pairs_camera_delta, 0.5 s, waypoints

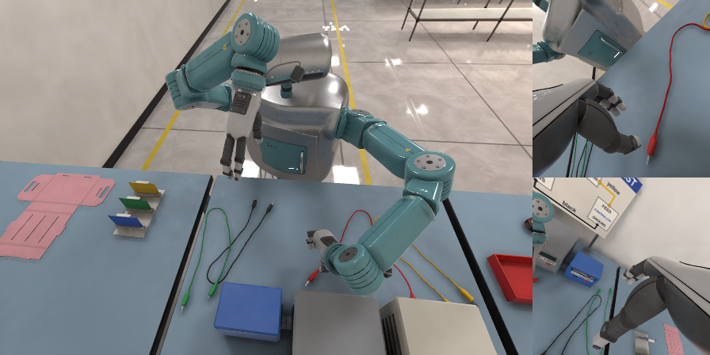R -40 -48 520, 4 64 77, -41 71 -57, 96, tips 15 -12 123, 21 106 124, 4 106 125. L 143 218 657, -10 66 75, 21 75 -63, 50, tips 16 -14 125, 21 -79 125, 4 -79 125. Base. Camera 1556, -4 -64 -77

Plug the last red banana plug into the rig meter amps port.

R: position x=+0 y=+0 z=+0 | L: position x=-2 y=+21 z=+7 rotation rx=-0.5 ry=-9.2 rz=-11.2 grip=-11 thumb thumb_x=+0 thumb_y=-8 thumb_z=+0 index index_x=+0 index_y=+6 index_z=+0 middle middle_x=+0 middle_y=+5 middle_z=+0 | base forward=+0 left=+0 turn_left=+0.0
